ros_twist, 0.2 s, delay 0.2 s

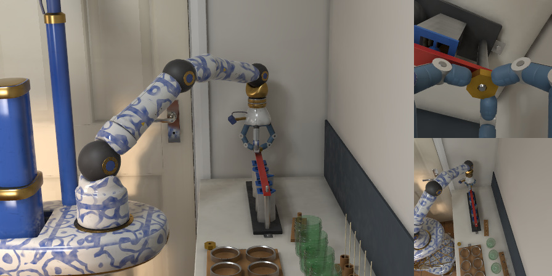R 507 405 122, 0 0 -100, 15 99 0, 25, tips 0 -21 132, 18 7 131, -15 15 131. Base. Camera 361 -1640 720, -1 97 -26, 100 0 -3

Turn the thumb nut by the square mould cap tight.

twist: {linear: {x: 0.003, y: -0.003, z: 0.000}, angular: {x: 0.00, y: 0.00, z: 0.98}}
gripper: {position: 0.010}
thumb: {thumb_x: 0.000, thumb_y: 0.000, thumb_z: 0.000}
index: {index_x: 0.004, index_y: 0.006, index_z: 0.006}
middle: {middle_x: -0.003, middle_y: -0.005, middle_z: 0.000}
cmd_vel: {linear: {x: -0.001, y: -0.001}, angular: {z: 0.00}}
